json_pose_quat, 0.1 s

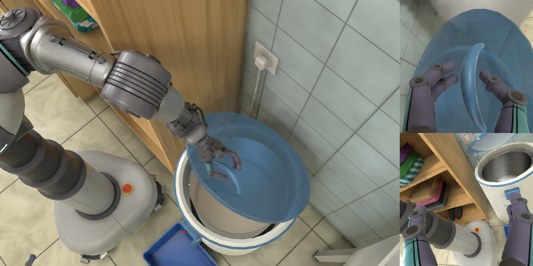R 304 -83 895, -23 91 -35, 91 8 -40, 83, tips 0 -50 96, 8 49 97, -8 49 97. L 380 332 832, 75 11 -65, -1 -99 -17, 24, tips 0 20 96, 8 -17 97, -8 -13 96. Camera 521 172 1643, -30 20 -93, 67 74 -6
{"right": {"position": [0.304, -0.083, 0.895], "rotation": [0.515, -0.635, -0.523, -0.242], "gripper": 0.083, "thumb": [0.000, -0.050, 0.096], "index": [0.008, 0.049, 0.097], "middle": [-0.008, 0.049, 0.097]}, "left": {"position": [0.380, 0.332, 0.832], "rotation": [0.077, -0.907, 0.039, -0.413], "gripper": 0.024, "thumb": [0.000, 0.020, 0.096], "index": [0.008, -0.017, 0.097], "middle": [-0.008, -0.013, 0.096]}}

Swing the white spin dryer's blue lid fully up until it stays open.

{"left": {"position": [0.380, 0.331, 0.831], "rotation": [0.076, -0.907, 0.039, -0.412], "gripper": 0.029, "thumb": [0.000, 0.021, 0.096], "index": [0.008, -0.019, 0.097], "middle": [-0.008, -0.019, 0.097]}}
